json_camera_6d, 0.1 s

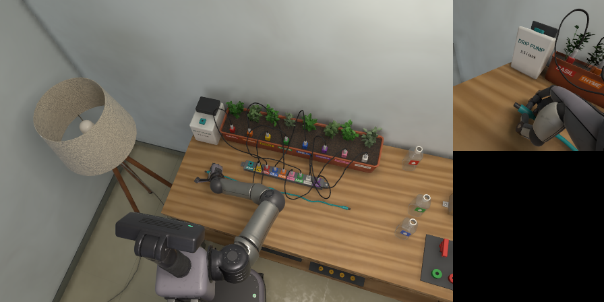R -77 104 1805, -34 28 90, 29 -88 38, 2, tips 15 28 89, 16 49 91, 5 36 62, -8 34 55. Base. Camera 2460, -15 -44 -89
{"arm": {"position": [-0.077, 0.104, 1.805], "rotation": [-0.894, -0.394, -0.215, 0.294, -0.876, 0.383], "gripper": 0.002, "thumb": [0.015, 0.028, 0.089], "index": [0.016, 0.049, 0.091], "middle": [0.005, 0.036, 0.062], "ring": [-0.008, 0.034, 0.055]}, "base": [0.000, 0.000, 0.000]}

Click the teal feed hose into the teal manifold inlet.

{"arm": {"position": [-0.062, 0.090, 1.784], "rotation": [-0.952, -0.302, -0.055, 0.262, -0.893, 0.366], "gripper": 0.000, "thumb": [0.017, 0.045, 0.079], "index": [0.019, 0.032, 0.079], "middle": [0.006, 0.036, 0.059], "ring": [-0.008, 0.034, 0.054]}, "base": [0.000, 0.000, 0.000]}
